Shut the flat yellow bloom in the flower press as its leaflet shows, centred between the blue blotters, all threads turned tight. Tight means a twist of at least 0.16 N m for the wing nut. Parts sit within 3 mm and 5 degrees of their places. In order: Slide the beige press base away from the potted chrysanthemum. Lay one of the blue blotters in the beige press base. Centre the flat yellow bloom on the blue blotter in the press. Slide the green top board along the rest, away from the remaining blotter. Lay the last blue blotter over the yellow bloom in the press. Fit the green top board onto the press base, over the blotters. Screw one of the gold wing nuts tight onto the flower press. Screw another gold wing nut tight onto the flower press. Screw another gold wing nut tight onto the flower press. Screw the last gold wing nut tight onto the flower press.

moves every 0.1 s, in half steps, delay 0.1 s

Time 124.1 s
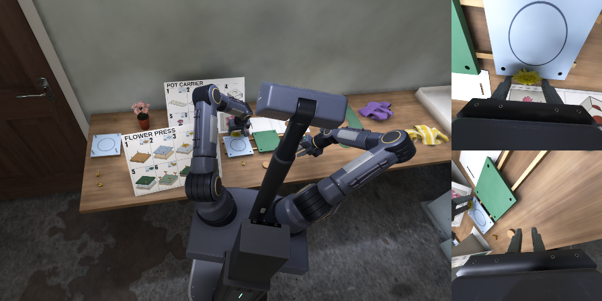C552 R610771461454588516582548469020e657668395 L537788504494597523403500476064e494679453

L500488490
L500482490
L501476492
L501470492
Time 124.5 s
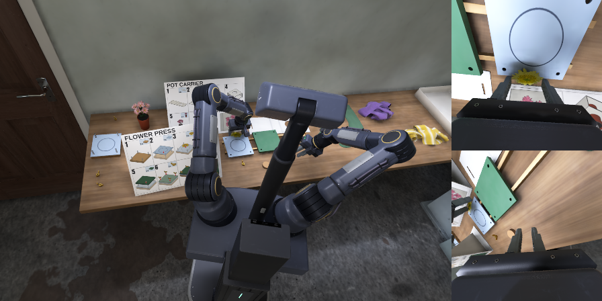C552 R610771461454588516582548469020e657668395 L537786503494597523403500476064e494677452

L501466492
L499476494
L499488496
hold
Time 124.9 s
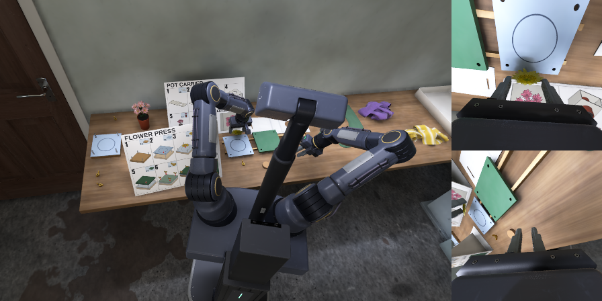C552 R610771461454588516582548469020e657668395 L537780501494597523403500476064e493673450

hold
hold
L498490500502494498500
L498478500501486496500
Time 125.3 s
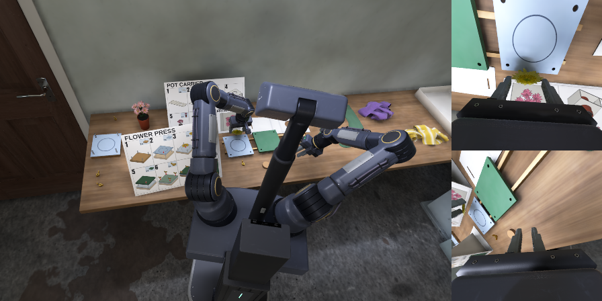C552 R610771461454588516582548469020e657668395 L537779501494597523403500476064e493673450

L496460501503474493500
L494446503505464491500
L490438504506458489500
L487434504508454486500
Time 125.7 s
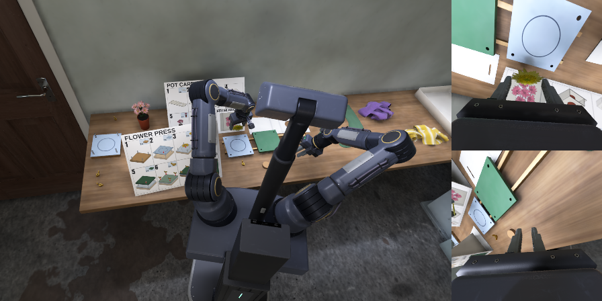C552 R610771461454588516582548469020e657668395 L536770502495597524411506455064e492668446

L481430505508450486500
L477432506506450487500
L472434505506452487500
L468436504506452487500
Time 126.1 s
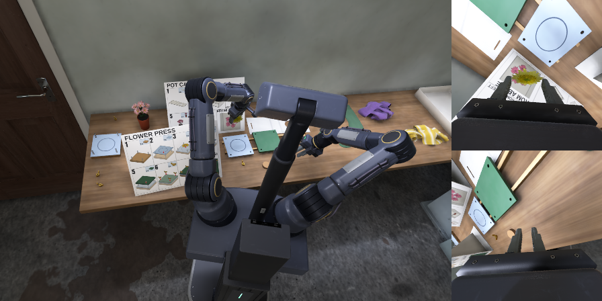C552 R610771461454588516582548469020e657668395 L532755504495596527434517427064e489660439

L464440504507454484500
L460442505507454484500
L454444504505452485500
L452446504505452485500
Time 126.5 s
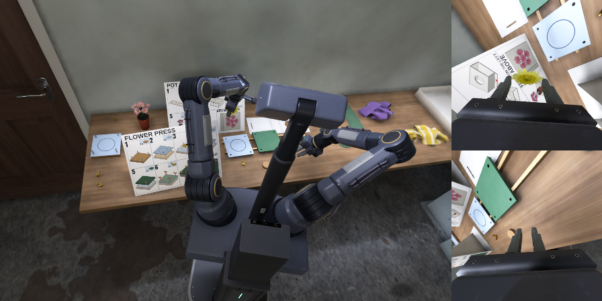C552 R610771461454588516582548469020e657668395 L524742505496595531467528410064e485653432

L450452505507454484500
L448454503507454484500
L445456501505454483500
L443458502505454483500
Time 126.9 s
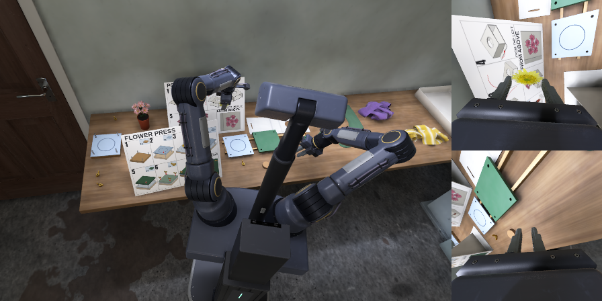C552 R610771461454588516582548469020e657668395 L513732506496594534504534406064e480648424

L440460503507454483500
L438464503507454483500
L439468501505454483500
L437468501505452481500
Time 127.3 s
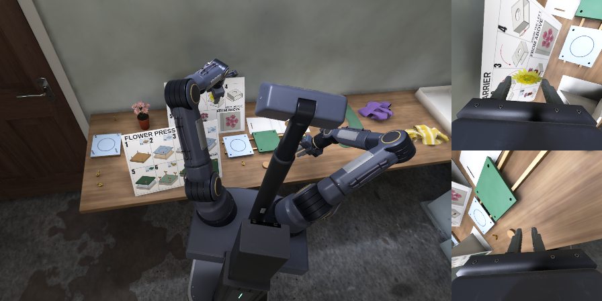C552 R610771461454588516582548469020e657668395 L500723507496593537541535416064e475645417

L437472499507454481500
L433474500507454481500
L433478500507456481500
L431478500507456481500
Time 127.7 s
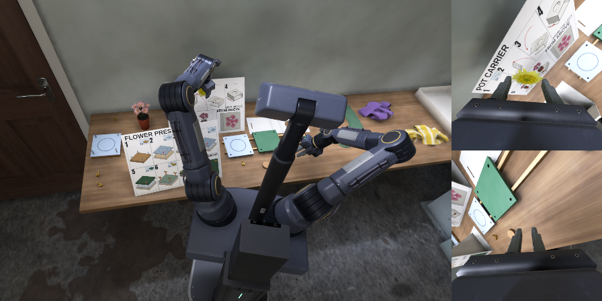C552 R610771461454588516582548469020e657668395 L486718508496592539573529438064e472643411

L435482497507456481500
L432484496506454479500
L432486496504456479500
L428488496506454479500
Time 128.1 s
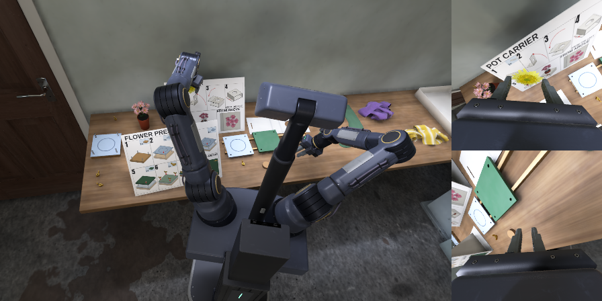C552 R610771461455588516582548469020e657668395 L472714507497590542593518468064e469642407

L430490496506454479500
L430492494506456479500
L432496492506456477500
L430498492506456477500
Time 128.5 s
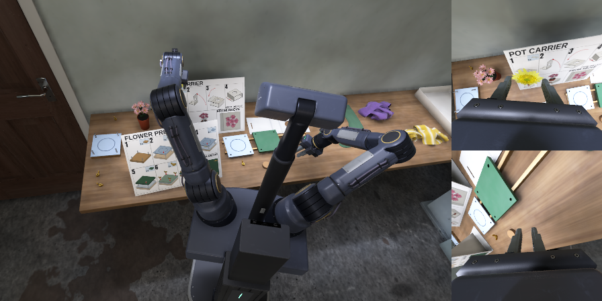C552 R610771461455588516582548469020e657668395 L456712507497589545600503502064e466642404

L430500492506456477500
L430502492506456477500
L431504490506456477500
L433508489506458477500
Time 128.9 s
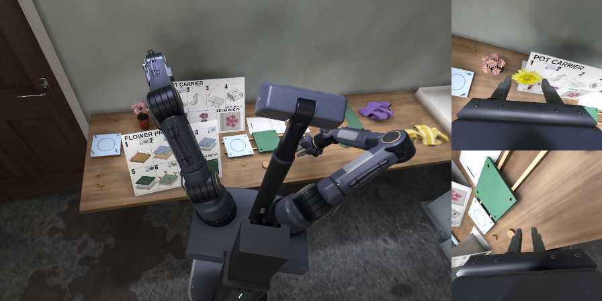C552 R610770461455588516582548469020e657668395 L441713506497588548593484534064e464643404

L433510489506456475500
L433510489506458475500
L432512485506458475500
L434516485506458475500
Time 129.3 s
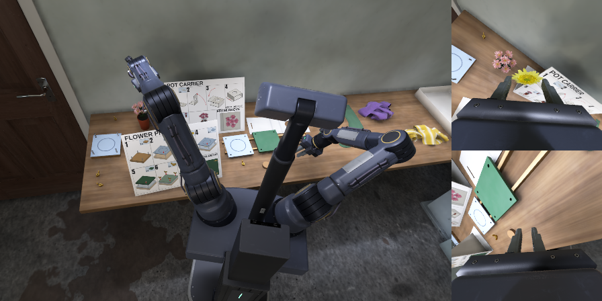C552 R610771461455588516582548469020e657668395 L426715504498586551572466561064e461645405

L436520485506458475500
L434520485506456475500
L440522484506458475500
L440526482505458473500
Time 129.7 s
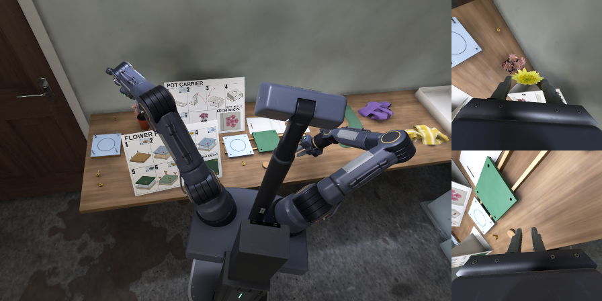C552 R610770461455588516582548469020e657668395 L412720501498584553541452578064e458647407

L440528480505458473500
L442530480505460473500
L446534479505460473500
L448536479505460473500
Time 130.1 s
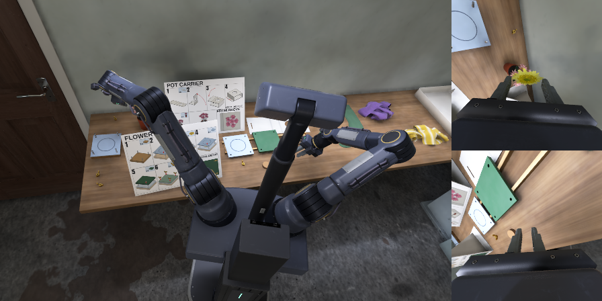C552 R610770461455588516582548469020e657668395 L399727497498583556504444583064e452652410

L449538476505458471500e468526504
L451538476505460473500
L455540473505460473500
L459544473505460471500
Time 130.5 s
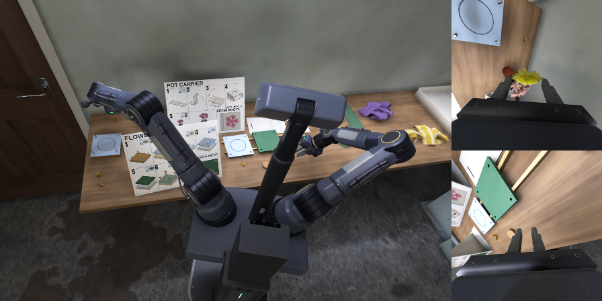C552 R610770461455588516582548469020e657668395 L388736492498581559466444576064e446657412

L459546473507460470500
L461548474507462470500
L465548472505462471500
L468550471505462469500
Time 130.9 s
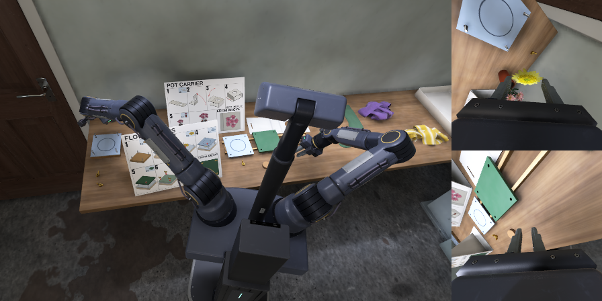C552 R610770461455588516582548469020e657668395 L379746487499579562433453558064e439664413

L470552471505460469500
L474552470505462471500
L476556468505462469500
L480556469505462469500
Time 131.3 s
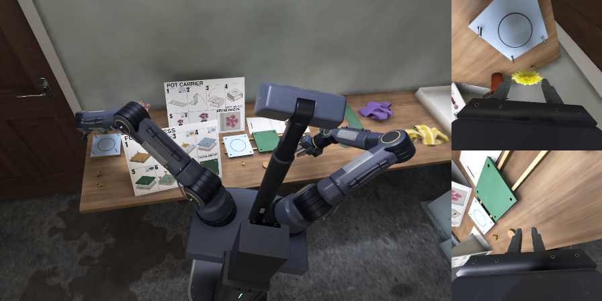C552 R610770461455588516582548469020e657668395 L372758480499577564410471533064e433671413

L482556469505462469500
L487552470505464469500
L490542475504472475500
L493534481503478481500
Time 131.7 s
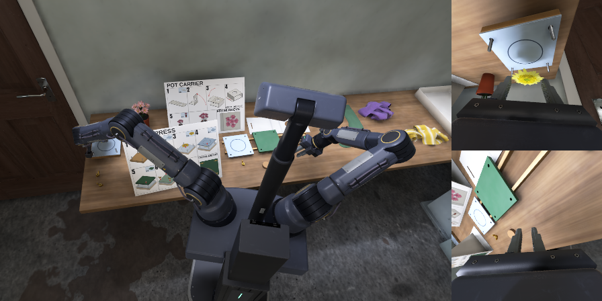C552 R610770461455588516582548469020e657668395 L368771474499575566400493506064e428679412

L498516488502488489500
L501504494501496496500
hold
hold
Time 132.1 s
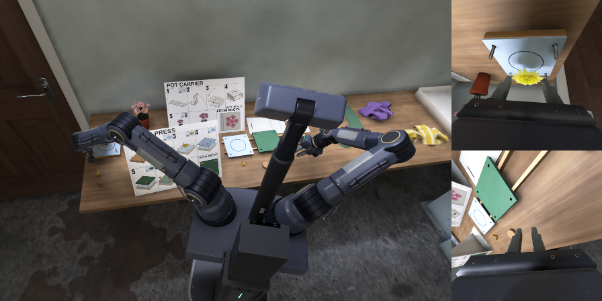C552 R610770461455588516582548469020e657668395 L368774472500574567400501498064e426682411

hold
hold
hold
L504496497
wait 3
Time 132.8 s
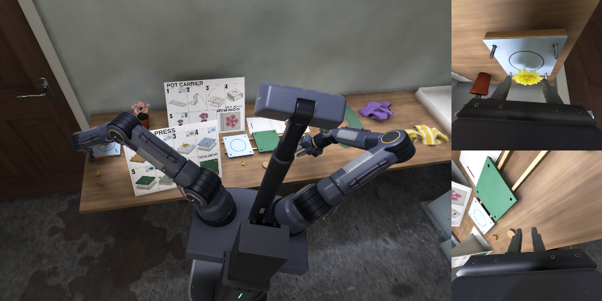C552 R610770461455588516582548469020e657668395 L368774472499574567400501499064e426682411

L505510503
L505520507
L506530511
L506534511500500502500
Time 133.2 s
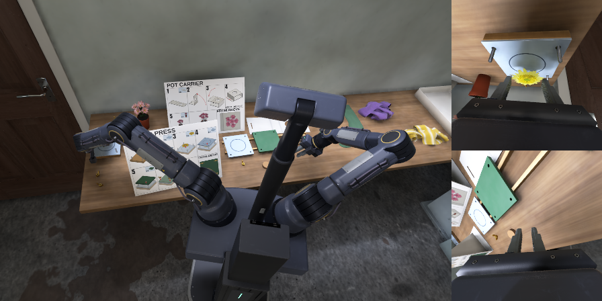C552 R610770461455588516582548469020e657668395 L368777474499574567400501499064e425683412

L503530508
L502520502
L502512498
L502504498500500500518
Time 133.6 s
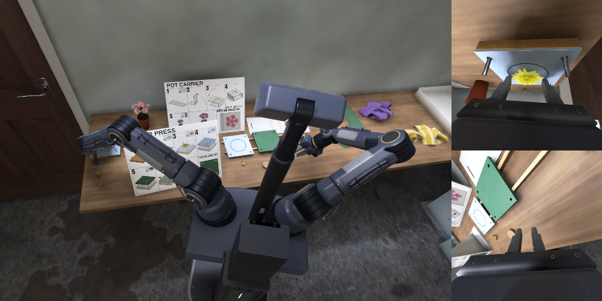C552 R610770461455588516582548469020e657668395 L369784475499574567400500499064e424688413

L500500498
hold
hold
hold
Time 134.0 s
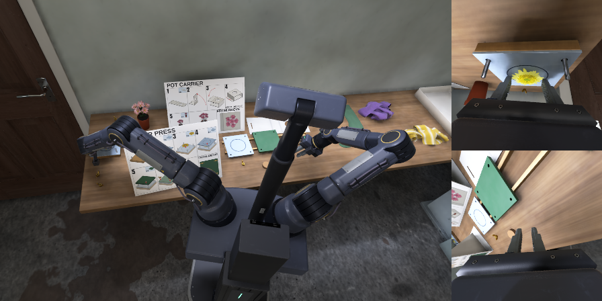C552 R610770461455588516582548469020e657668395 L369784475499574567400500499068e424689413

hold
hold
hold
R496500501498502500540 L501492496
R490500504496504503540 L503482493
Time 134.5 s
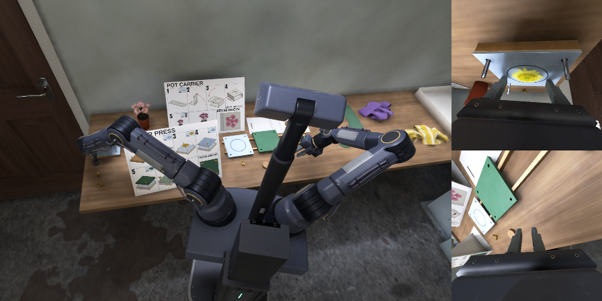C552 R610770461455588516582548469020e657668395 L369784475499574567400500499082e424689413

R483502507492508503540 L504468489500502502500
R477502510489512504540 L508454490499506504460
R472502515487514506540 L518442501495516509460
R470502515487514506540 L533434513493526516460
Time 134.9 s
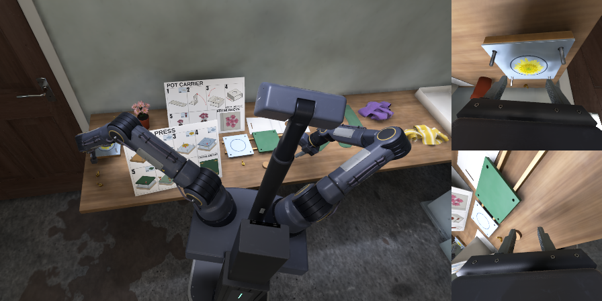C552 R605771463453587513578548460053e655669399 L370777474500575566400498502082e425683412

R468502516487514506538 L547424526488538522500
R468500516487514506500 L561422536486548527460
R466500516485514507500 L570422538487554529468
R468500516485514505500 L575426533488554526500
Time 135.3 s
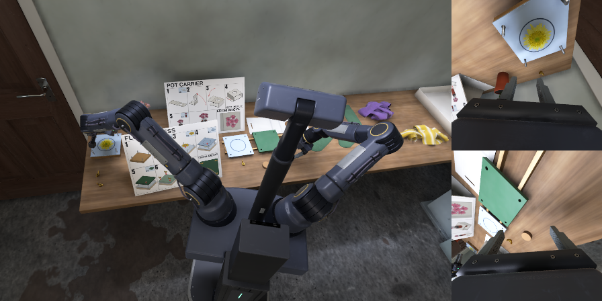C552 R598772467450586509571546446098e652670406 L381760481505581559408481534042e434671414

R468500516487514504500 L578428529490554524500
R468500516487514504500 L586428526490556524500
R470500515485514505500 L588436517492556522500
R468500514485514507500 L594438514493556519500
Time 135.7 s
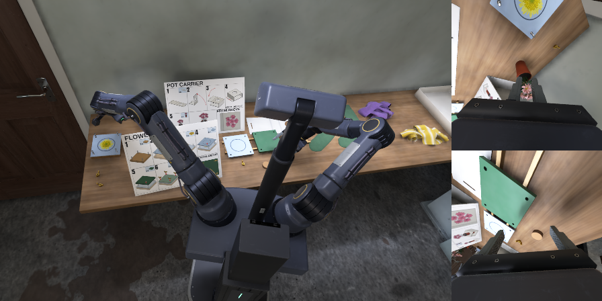C552 R591772471448585505563542434098e648672413 L399745487511587549434470569020e445660414

R468500516485514505500 L597440509495558517500
R468502516485514505500 L600444505497558517500
R466502516485514505500 L604448502499560516500
R468502516487514504500 L603452498498560514500
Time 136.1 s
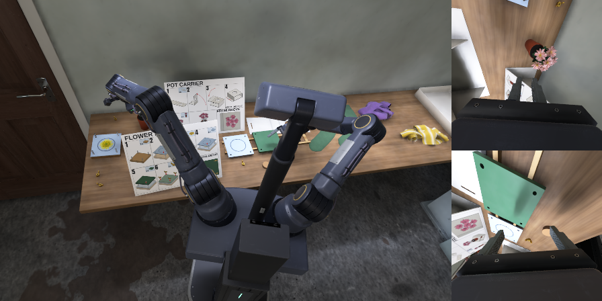C552 R583772475445583500553535423098e643674419 L420733489518590539475466591020e454651410

R468500516486514502500 L605454494498558513500
R466502514484514503500 L608454491500560510500
R468504516484514503500 L604458490503558508500
R466504516484514503500 L608458489503560506500
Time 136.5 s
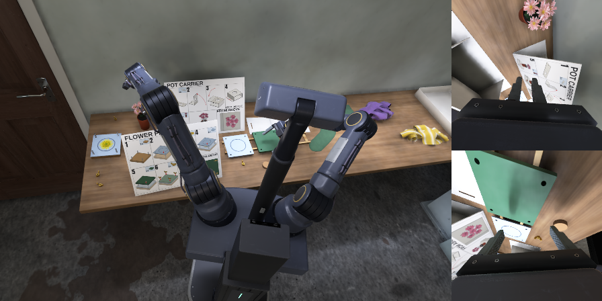C552 R576773479443582496544527414098e638676425 L443723488525592529521466592020e460645404

R468504516484514503500e484524525 L608460489505560505500
R468504516484514503500e484526525 L610460489507560505500
R470506515484514503500e478520524 L607460487507558503500
R470506513484512503500e474518525 L606458489508558501500
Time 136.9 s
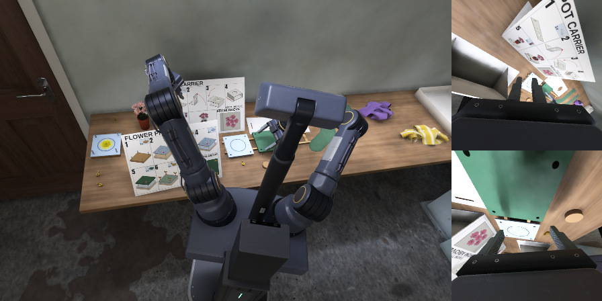C552 R569774483441580492534516407098e634681430 L467715486532593520560464571020e464642400

R468508514484512503500 L606456491510560500500
R470510515484514503500 L605456494512558500500
R474508513486512502500 L593462496512552498500
R477506510490508502500 L575466497510542496500
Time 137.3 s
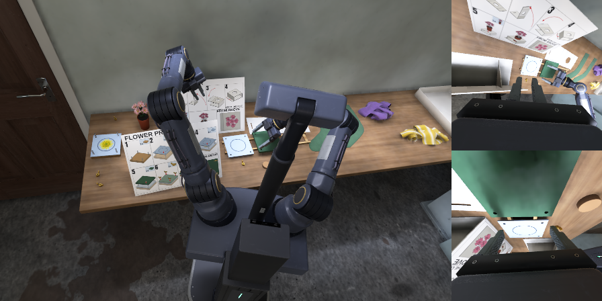C552 R562777486438578488524505403098e628685436 L490705485538592512585460535020e466641399

R485504507492506501500 L548476498506526497500
R492500503 L526488497504514499500
L511494496502506500500
hold
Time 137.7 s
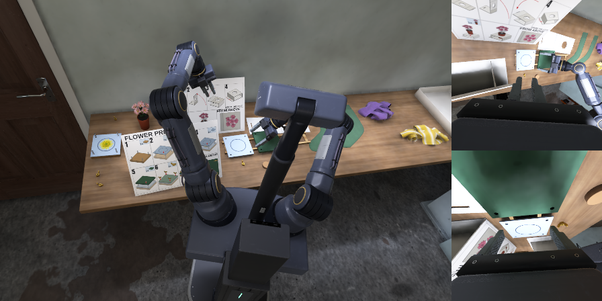C552 R559777488437576487521500402098e625688438 L499701485541591508589458517020e467641402

L500498498
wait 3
R502500498 L500500498
R504500497
L499500496
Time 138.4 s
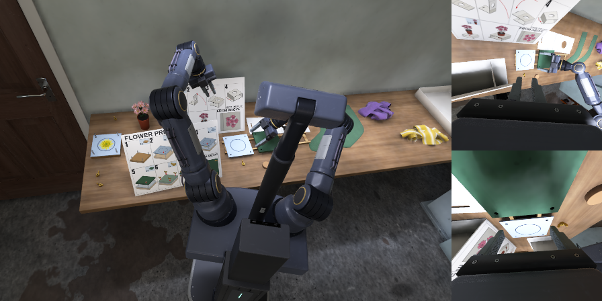C552 R559777488437576487521500402098e625688438 L499701485541591508589458518020e467641402

hold
hold
hold
R500508498
R500520498
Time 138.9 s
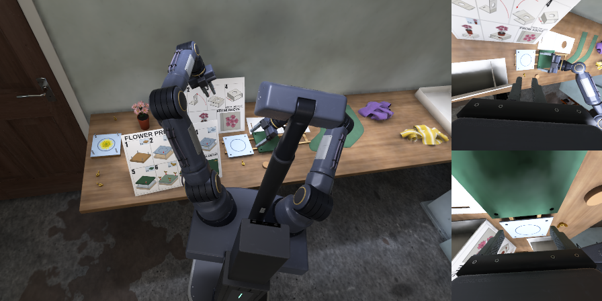C552 R559778488437577487521500402098e626688438 L499702485541591508589458518020e467641402

R500532498
R502534498
R508524499
R514510502
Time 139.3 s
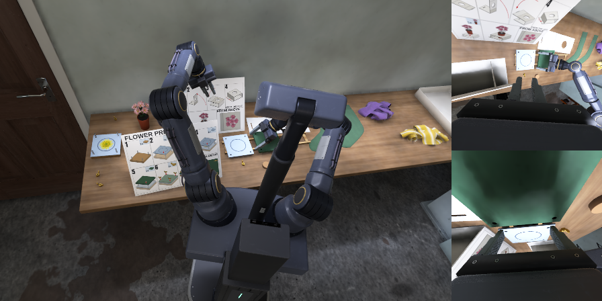C552 R559784488437576487521500402098e625692440 L499702485541591508589458518020e467641402

R525504504
R533502504
R535500504500500498500
R531500505
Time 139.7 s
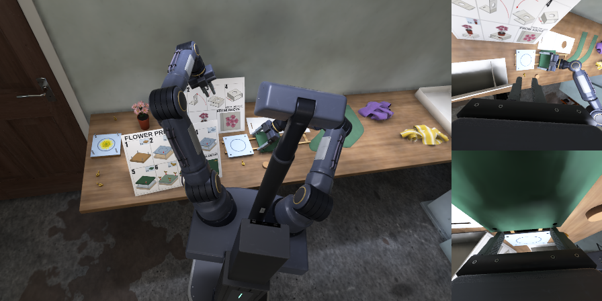C552 R564785489437576487521500402098e627693439 L499702484541591508589458518020e467641402

R521500502
R512500500
hold
hold
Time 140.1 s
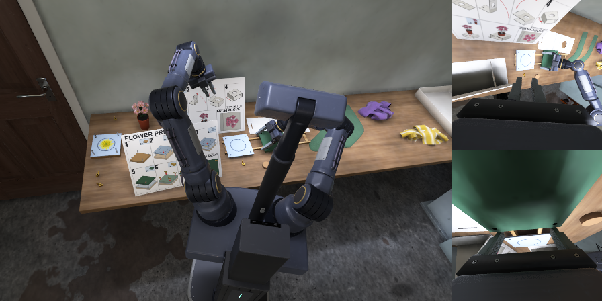C552 R569785490437577487521500402098e629694439 L499702485541591508589458518020e467641402

hold
R510500500
R523500504
R538500508
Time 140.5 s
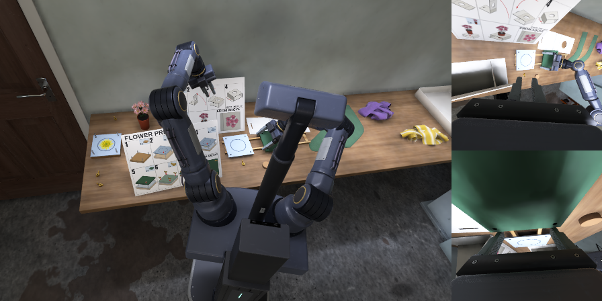C552 R570785490437577487521500402098e629694439 L499702485541591508589458518020e467641402

R548500508
R554500509
R554500509
R552500509
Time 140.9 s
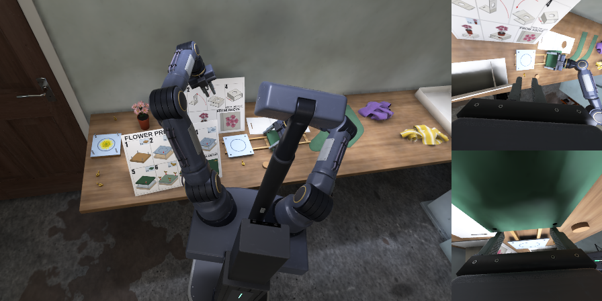C552 R581785492437577487521500402098e632695438 L499702485541591508589458518020e467641402

R552500509
R548502508
R538502508
R523500504
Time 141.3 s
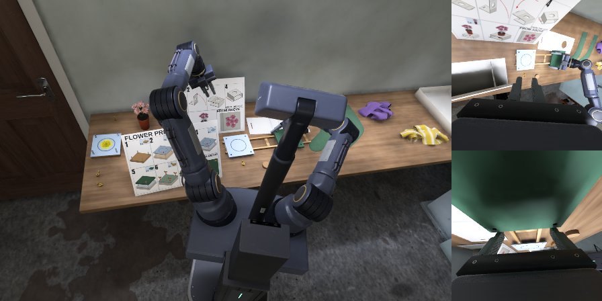C552 R591786495437577487521500402098e635698437 L499702485541591508589458518020e467641402

R508498501500500500500
hold
hold
R491492497
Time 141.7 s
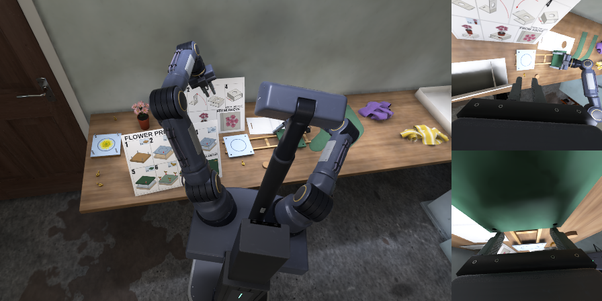C552 R593786495437577486521500402098e636699437 L499702485541591508589458518020e467641402

R481484493
R459474489e495480497
R438466484
R420470482
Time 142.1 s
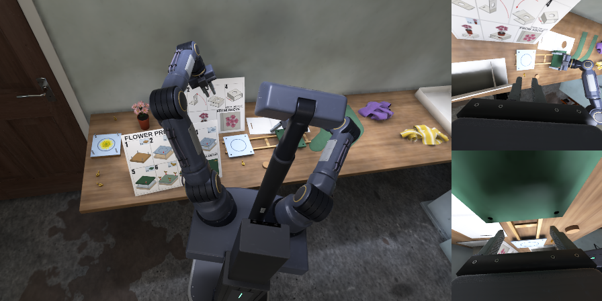C552 R587782494437577487521500402098e635696436 L499702485541591508589458518020e467641402

R407478478
R398486475
R396492476
R396498476
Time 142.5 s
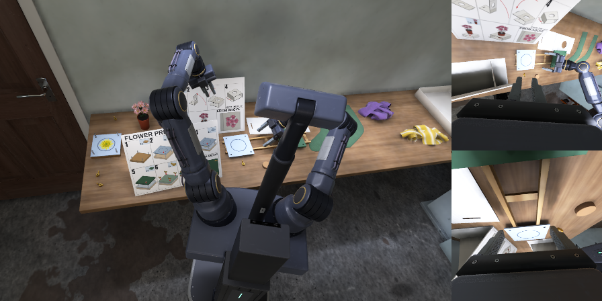C552 R566778489437577486521500402098e629689437 L499702485541591508589458518020e467641402

R396498476
R398498475
R398498475
R402500477e450504515
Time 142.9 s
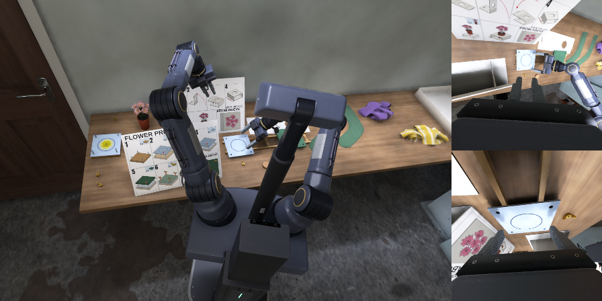C552 R543778484437577486521500402098e618686440 L499702485541591508589458518020e467641402

R413502479
R424506481
R434506483
R451506488
